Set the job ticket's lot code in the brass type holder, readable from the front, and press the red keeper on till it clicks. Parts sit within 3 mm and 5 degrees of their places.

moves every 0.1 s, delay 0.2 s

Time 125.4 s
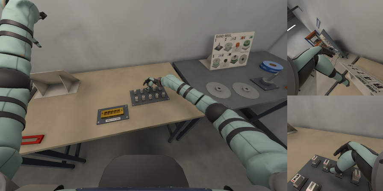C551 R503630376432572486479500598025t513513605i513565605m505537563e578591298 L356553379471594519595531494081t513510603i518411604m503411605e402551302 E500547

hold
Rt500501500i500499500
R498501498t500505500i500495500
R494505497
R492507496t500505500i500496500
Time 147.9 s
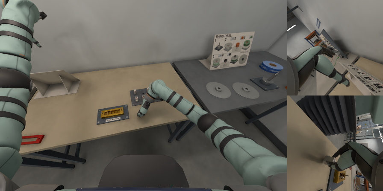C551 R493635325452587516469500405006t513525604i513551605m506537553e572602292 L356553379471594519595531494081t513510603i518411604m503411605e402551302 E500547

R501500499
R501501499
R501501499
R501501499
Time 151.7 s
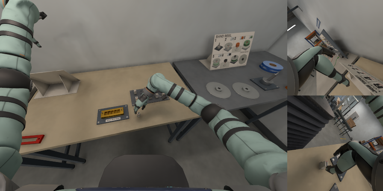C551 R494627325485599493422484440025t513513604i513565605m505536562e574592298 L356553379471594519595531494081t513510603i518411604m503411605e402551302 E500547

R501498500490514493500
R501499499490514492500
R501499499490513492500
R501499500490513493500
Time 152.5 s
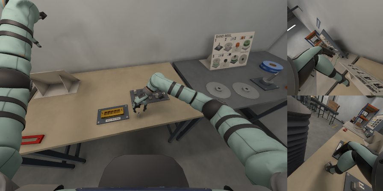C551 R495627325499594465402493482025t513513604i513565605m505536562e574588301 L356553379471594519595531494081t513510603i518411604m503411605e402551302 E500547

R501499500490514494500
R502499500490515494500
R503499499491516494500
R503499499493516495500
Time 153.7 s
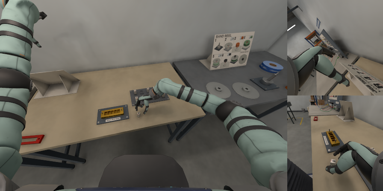C551 R496627325477578441416515553025t513513604i513565605m505536562e586586298 L356553379471594519595531494081t513510603i518411604m503411605e402551302 E500547

R504499498501518502500
R504499497502519502500
R503499497502519502500
R503499497502518503500e509513485
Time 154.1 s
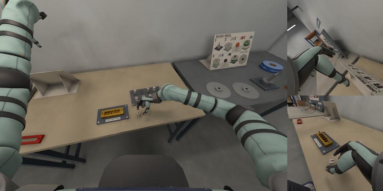C551 R497627325459578452434512574025t513513604i513565605m505536562e594587293 L356553379471594519595531494081t513510603i518411604m503411605e402551302 E500547

R502499497502518503500
R502499497502519502500
R502499497502519502500
R502499497502519502500
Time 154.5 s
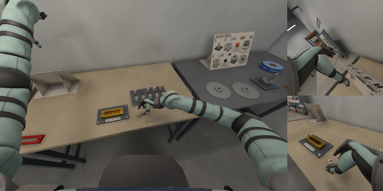C551 R497627324445577468457508590025t513513604i513565605m505536562e599592287 L356553379471594519595531494081t513510603i518411604m503411605e402551302 E500547

R502499497502519502500
R502499497502519502500
R502500497502519502500
R501501497503519502500
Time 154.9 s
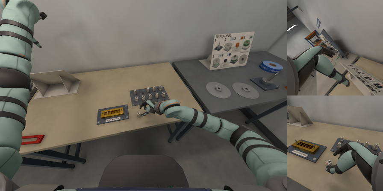C551 R498627324436576487485504599025t513513604i513565605m505536562e598602279 L356553379471594519595531494081t513510603i518411604m503411605e402551302 E500547

R501501497503518502500
R501502497502515502500
R501504497501512501500
R501505498501507500500
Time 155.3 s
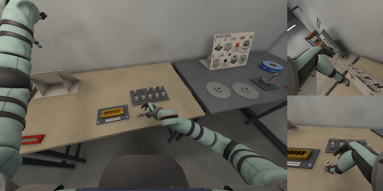C551 R498628324433573508512501599025t513513604i513565605m505536562e592614268 L356553379471594519595531494081t513510603i518411604m503411605e402551302 E500547

R500506499501503500500
R500506499
R501504499
R501502499
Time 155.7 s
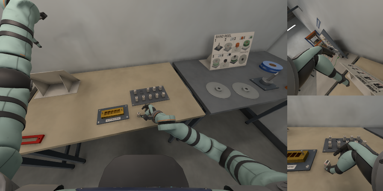C551 R498631324433573515522500598025t513513604i513565605m505536562e588619263 L356553379471594519595531494081t513510603i518411604m503411605e402551302 E500547

hold
hold
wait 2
R498502499500503500500t500505500i500495500
R494506500500505500500
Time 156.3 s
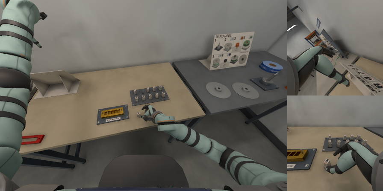C551 R498632324433573515522500598025t513513604i513565605m505536562e588619262 L356553379471594519595531494081t513510603i518411604m503411605e402551302 E500547

R492509500500506500500t500505500i500495500
R491509500500506500500t500504500i500494500
R493507501500505500500t500504500i500494500
R496505501t500504500i500494500e495501502
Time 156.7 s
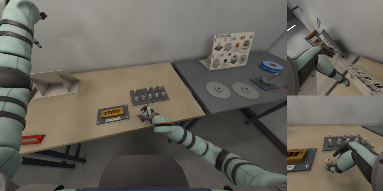C551 R496635325434573519527500596019t513517604i513561606m505536562e583622260 L356553379471594519595531494081t513510603i518411604m503411605e402551302 E500547

Rt500504500i500494500
Rt500504500i500494500
Rt500504500i500494500
Rt500504500i501493500
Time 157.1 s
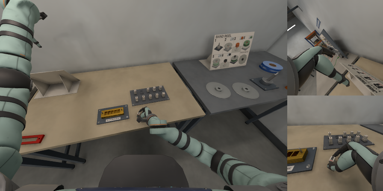C551 R494638325435573521532500595011t513522604i513554606m505536562e579623260 L356553379471594519595531494081t513510603i518411604m503411605e402551302 E500547

Rt500502499i501495498
R500497499t500507498i501492497m500500499
R501490499t501512496i502489495m501500497
R501481499t501512497i501491497
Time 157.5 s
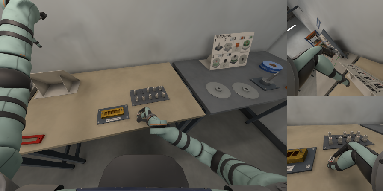C551 R494637325435573521532500595008t513523605i513550606m505536562e579623260 L356553379471594519595531494081t513510603i518411604m503411605e402551302 E500547

R500472499t501512497i501490497m500500497
R498468499500499500500m500500497e492498510
R491472500500497500500i502489496e489497515
R482478500500495500500e485496517
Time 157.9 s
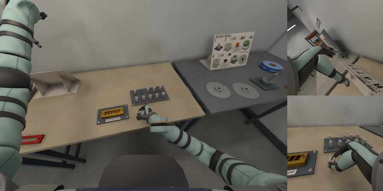C551 R493630325435573521532500595007t513524604i513550606m506536559e577623261 L356553379471594519595531494081t513510603i518411604m503411605e402551302 E500547

R470485501500491500500m500500497e481494521
R460490501501488500500e478490525
R454494501501486501500e481483533
R452497502500485501500m500501498e482477537
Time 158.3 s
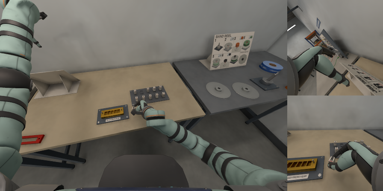C551 R485621326434573516523500597006t513524604i513550605m506537556e571621268 L356553379471594519595531494081t513510603i518411604m503411605e402551302 E500547

R452499502500485500500e478477533
R453499502500485500500e473479526
R455500501500486501500e473481521
R459502501500488501500e474482517
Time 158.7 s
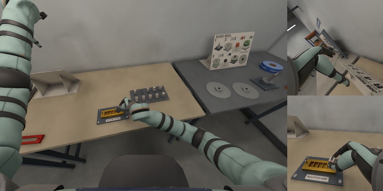C551 R464620326432573501502500600007t513524604i513550605m506538553e561613282 L356553379471594519595531494081t513510603i518411604m503411605e402551302 E500547

R469508501500490501500e479486511
R478512501500493501500
R489512500
R498511499500499500500
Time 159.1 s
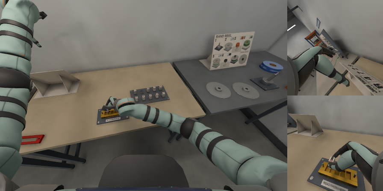C551 R446622327433573488483500599007t513524604i513550605m506538553e550605289 L357553379471594519595531494081t513510603i518411604m503411605e402551302 E500547

hold
R501501499
hold
hold
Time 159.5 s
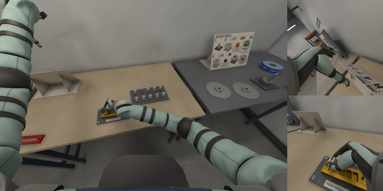C551 R442627327433573486480500598007t513524604i513550605m506538553e548605289 L357553379471594519595531494081t513510603i518411604m503411605e402551302 E500547

R500501500500501500500
R499503500500502500500
R499502500500502500500
R500500499
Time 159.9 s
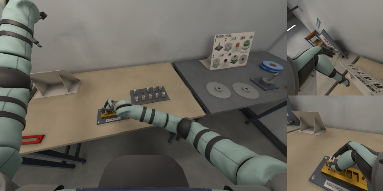C551 R442628327433573487481501598007t513524604i513550605m506538553e547605289 L357553379471594519595531494081t513510603i518411604m503411605e402551302 E500547

R501500499
hold
R501499499
hold
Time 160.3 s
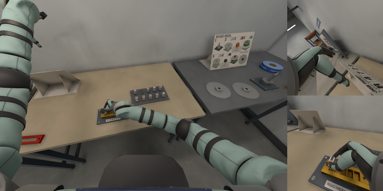C551 R442629327433573488483501598007t513524604i513550605m506538553e546606288 L357553379471594519595531494081t513510603i518411604m503411605e402551302 E500547

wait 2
R501500499
R501502499499500500500
R501503498t502511497
R501503498
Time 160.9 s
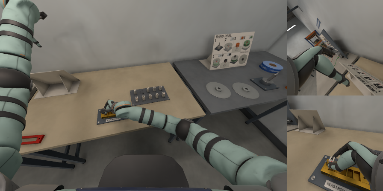C551 R442630328433573487483501598007t513524604i513550605m506538553e546606288 L357553379471594519595531494081t513510603i518411604m503411605e402551302 E500547

R501503499
R501504499
R502504499
R501504499
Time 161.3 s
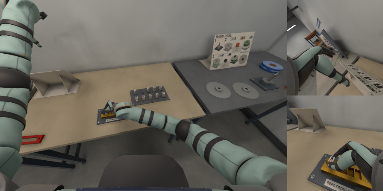C551 R442632327433573487483502598007t513524604i513549605m506538553e546606287 L357553379471594519595531494081t513510603i518411604m503411605e402551302 E500547

R501504499
R501502498
hold
R501499499
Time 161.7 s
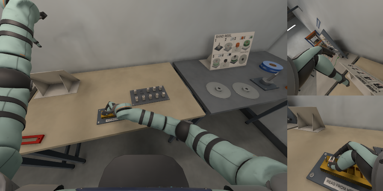C551 R442634327433573487483502598007t513524604i513549605m506538553e546607287 L357553379471594519595531494081t513510603i518411604m503411605e402551302 E500547

hold
Rt501510497i501490497
Rt501505499i501496499
R501499499t500499500i501500500
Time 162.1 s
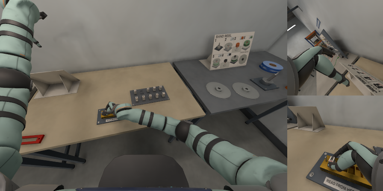C551 R442635327433573487483502598007t513524604i513550605m506538553e546607286 L357553379471594519595531494081t513510603i518411604m503411605e402551302 E500547

Ri500501500
Rt500498500i500501500
Rt500498500i499502500
R501498499t500496500i499504500
R504491499t500491500i500512499m500498503
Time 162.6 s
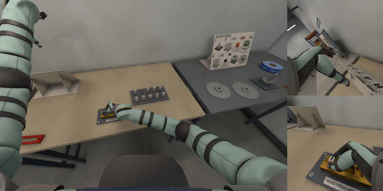C551 R442635327433573487483502598010t513522604i513552606m506538553e546607286 L357553379471594519595531494081t513510603i518411604m503411605e402551302 E500547

R509483500t500490500i500513499m500498504
R516479503t500494500m500499506e514493510
R522477506t500498500m500500505
R531481510m500501505
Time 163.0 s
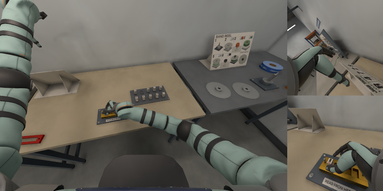C551 R444630328433573487483502598024t513513604i513563605m506536556e548607287 L357553379471594519595531494081t513510603i518411604m503411605e402551302 E500547

R541487515
R547492519500499500500
R550496520e544489506
R550498521500499501500e544487504
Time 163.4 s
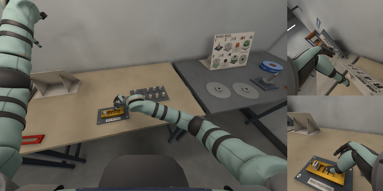C551 R459624333433573487483501598026t513513604i513566605m506537562e560605291 L357553379471594519595531494081t513510603i518411604m503411605e402551302 E500547

R549499521e541486502
R549499520e539484500
R550498520501499500500
R550498520
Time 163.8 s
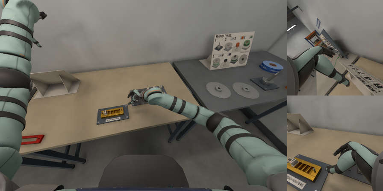C551 R481623343432572487482501598026t513513604i513566605m506537562e579599292 L356552379471594519595531494081t513510603i518411604m503411605e402551302 E500547

R550499521
R550498521500499500500
R549498520
R548499520
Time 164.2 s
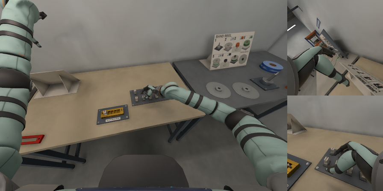C551 R503623352432573486481500598026t513513604i513566605m506537562e595591290 L356552379471594519595531494081t513510603i518411604m503411605e402551302 E500547

R545500519500500501500
R539502516500499501500
R533506513
R522509508
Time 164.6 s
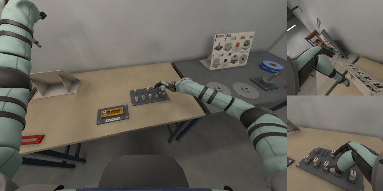C551 R523624361432572486480500598026t513513604i513566605m506537562e604584288 L356552379471594519595531494081t513510603i518411604m503411605e402551302 E500547

R511512503
R504510500
R500507499
R500503499
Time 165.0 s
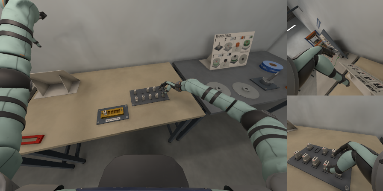C551 R531628365432572485479500598026t513513604i513566605m506537562e605586286 L356552379471594519595531494081t513510603i518411604m503411605e402551302 E500547

hold
R500499498
hold
hold
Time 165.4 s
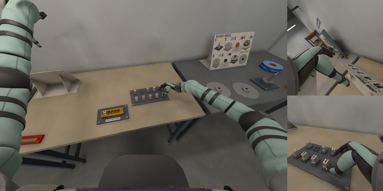C551 R531630365432572485479500598026t513513604i513566605m506537562e604587286 L356552379471594519595531494081t513510603i518411604m503411605e402551302 E500547

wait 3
R499499499
hold
R500498499
hold
R499499499t500504500i500497500
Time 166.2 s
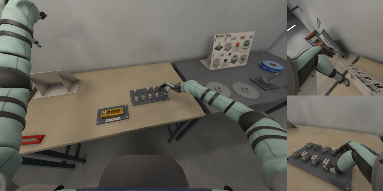C551 R531630365432572485479500598026t513513604i513566605m506537562e604587286 L356552379471594519595531494081t513510603i518411604m503411605e402551302 E500547

R496503498t500505500i500496500
R492506497t500505500i500496500
R490508496t500504500i500496500
R490508496t500504500i500496500
R493506497t500504500
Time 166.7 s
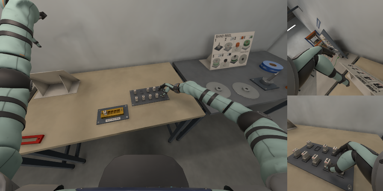C551 R529632364432572485479500598020t513517604i513563605m506537562e603588286 L356552379471594519595531494081t513510603i518411604m503411605e402551302 E500547

R495503498t500504500i500496500
Rt500504500
Rt500504500i500497500
Rt500504500i500497500
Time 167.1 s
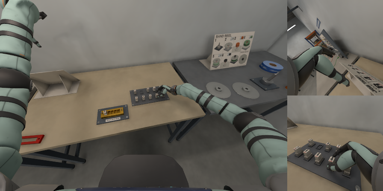C551 R526635364432572485479500598014t513521605i513558605m506537562e601590287 L356552379471594519595531494081t513510603i518411604m503411605e402551302 E500547

Rt500504500i500497500
Rt499504500i500497500
R501496499t499502500i500496500
R501488499t500502499i500498500
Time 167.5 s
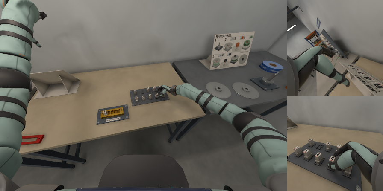C551 R526635364432572485479500598008t513525605i513555605m506537562e601590287 L356552379471594519595531494081t513510603i518411604m503411605e402551302 E500547

R499478498t501507498i501495498m500500499
R497472497t501511497i501491497m500500497
R494471495
R484476491t501510497i501490497m500500497
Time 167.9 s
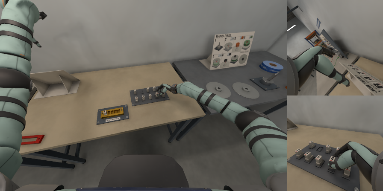C551 R526631364432572486479500598006t513526604i513554605m506537562e602587287 L356552379471594519595531494081t513510603i518411604m503411605e402551302 E500547

R474483487m500500497
R464489483
R456494479m500500497
R454497478
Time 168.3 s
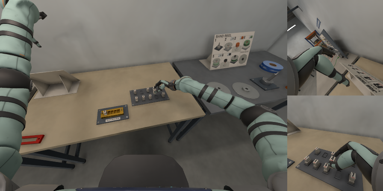C551 R519621360432572486480500598005t513528604i513553605m506537558e603582290 L356552379471594519595531494081t513510603i518411604m503411605e402551302 E500547

R454498477
R454498477m500500498
R454498477
R454499478
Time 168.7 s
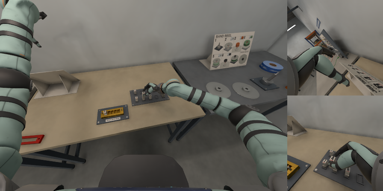C551 R499620352432572485479500598005t513528604i513553605m506537555e595587293 L356552379471594519595531494081t513510603i518411604m503411605e402551302 E500547

R454499478m500501499
R454498477
R455498477
R455499478
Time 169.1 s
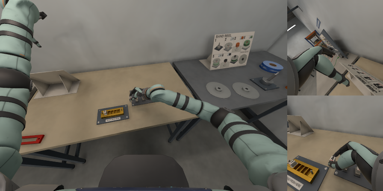C551 R478620342432572485479500598005t513528604i513553605m506537554e580595295 L356552379471594519595531494081t513510603i518411604m503411605e402551302 E500547

R457500479
R461503480
R468506483
R478512488e479504495
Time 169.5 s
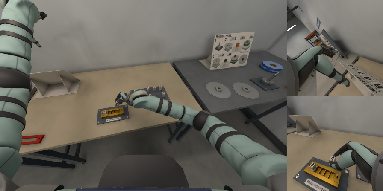C551 R460620334432572485479501598005t513528604i513553605m506538553e563601294 L356553379471594519595531494081t513510603i518411604m503411605e402551302 E500547

R488515492
R496513496
R500510499
R501504499
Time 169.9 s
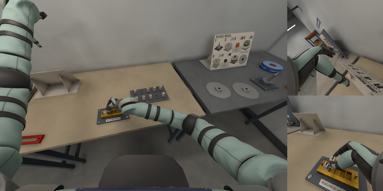C551 R447626328432572485479500598005t513528604i513553605m506538553e553603292 L357553379471594519595531494081t513510603i518411604m503411605e402551302 E500547

hold
R501499499
hold
R502498499501500500500
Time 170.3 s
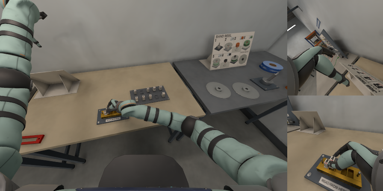C551 R446629328432572485479500598005t513528604i513553605m506538553e553604290 L357553379471594519595531494081t513510603i518411604m503411605e402551302 E500547

R502499498503500501500
R502500497503501501500
R501501497
R501503498501500500500
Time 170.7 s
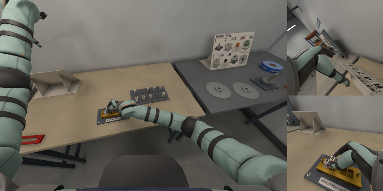C551 R447629328432572487479498598005t513528604i513553605m506538553e553605290 L356553379471594519595531494081t513510603i518411604m503411605e402551302 E500547

R501504499
R501504499
R501504499
R501504499
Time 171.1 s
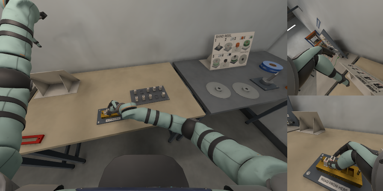C551 R447631328432572488480497598005t513528604i513553605m506538553e553606289 L356553379471594519595531494081t513510603i518411604m503411605e402551302 E500547

R501504499
R501503499
R501501499
hold
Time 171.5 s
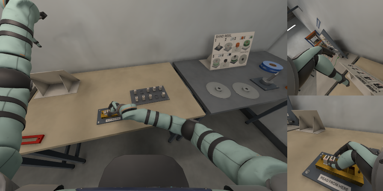C551 R447634328432572488480497598005t513528604i513553605m506538553e553607288 L356553379471594519595531494081t513510603i518411604m503411605e402551302 E500547

hold
R501499499t500506498i501494498
R501500499t500501500i500499500
Rt500499500i500501500
R501499499t500498500i500501500
R501498499t500498500i500502500
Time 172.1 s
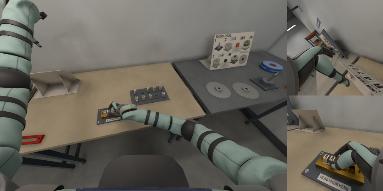C551 R447634328432572488480497598007t514527604i513554605m506538553e553607288 L356553379471594519595531494081t513510603i518411604m503411605e402551302 E500547

R502496499t500498500i500502500
R505489500t500491500i500507500m500499503
R510482501t499488500i500510500m500500505
R516478502i500507500e515492509
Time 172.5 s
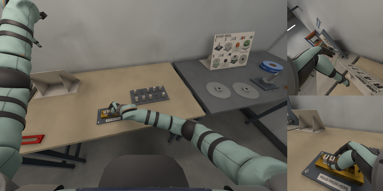C551 R447634328432572488480497598010t513524604i513557605m506538553e553607287 L357553379471594519595531494081t513510603i518411604m503411605e402551302 E500547

R523478505i500504500m499500505e521490511
R533483511m499499504e529489510
R542489516m500499504
R546493518
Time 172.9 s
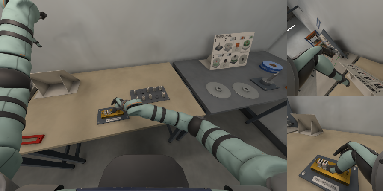C551 R455625330432572489480496598025t513514604i513565605m505537559e560605291 L357553379471594519595531494081t513510603i518411604m503411605e402551302 E500547

R548496519499500500500m500500501
R548498519
R548499520499499500500
R548499520e537476502
